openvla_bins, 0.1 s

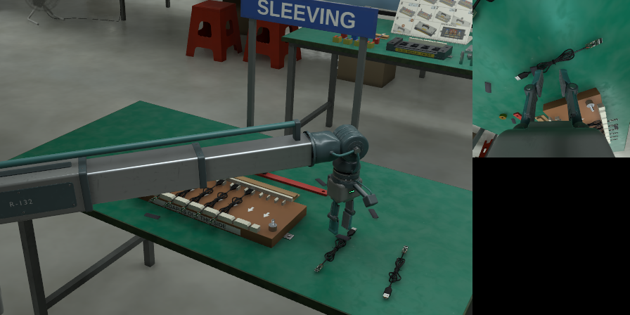R 260 169 1510, -2 89 45, -84 23 -49, 30. Base. Camera 903, 1 -89 -45

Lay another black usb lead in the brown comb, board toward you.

147 135 119 128 161 144 79 128 128 128
